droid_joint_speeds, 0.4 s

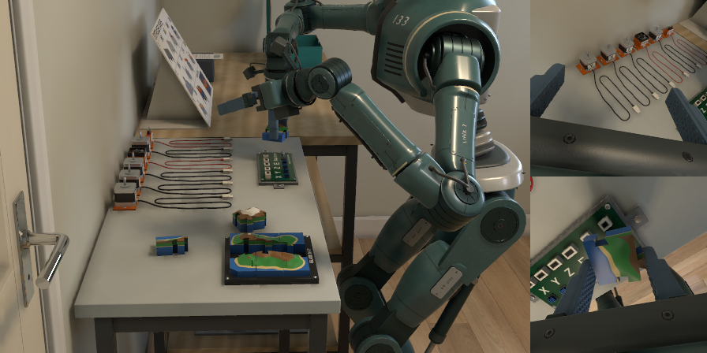R joints 84 43 -92 122 -97 87 103, 362 -139 76, -1 -1 -100, -41 -91 1, 51. L joints 8 50 13 132 -102 65 -13, 448 237 246, 70 -60 -40, -68 -73 -10, 110. Torso joints 353. Base. Camera 474 1751 673, -4 -93 -35, -100 4 0

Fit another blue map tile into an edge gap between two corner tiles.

[0.12, -0.37, -0.05, -0.15, 0.10, -0.02, -1.24, 0.62, 0.03, 0.01, 0.00, 0.00, 0.01, 0.01, 0.02, 0.00, -0.008, 0.000, 0.000, 0.000]
